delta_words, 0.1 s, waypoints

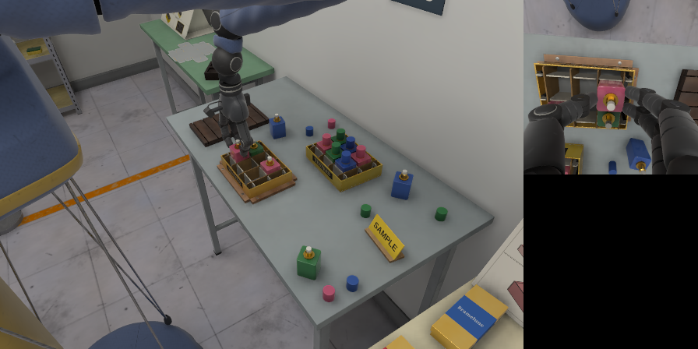R -124 660 917, -2 100 1, -49 -2 87, 40, tips 0 -32 176, 15 31 178, -15 30 178. Base. Camera 748, -5 65 76, 100 8 0

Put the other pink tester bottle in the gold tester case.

R down 8 cw 1 tipright 1 close 14t500514496i500489497m500488497 B500500500
